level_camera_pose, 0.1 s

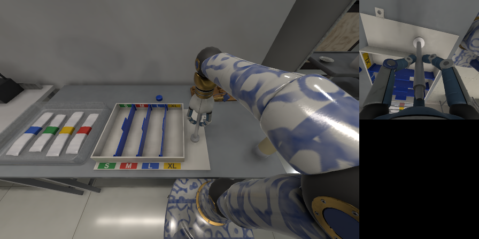R 81 407 315, 1 100 -1, -32 0 -95, 15, tips 0 -15 147, 13 8 147, -14 7 148. Base. Head 0 52. Camera 569, 0 78 62, 100 0 0
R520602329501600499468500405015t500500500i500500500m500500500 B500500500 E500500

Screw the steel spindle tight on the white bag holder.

R520602328501600500472500404000t500504498i496497498m506497497 E499499
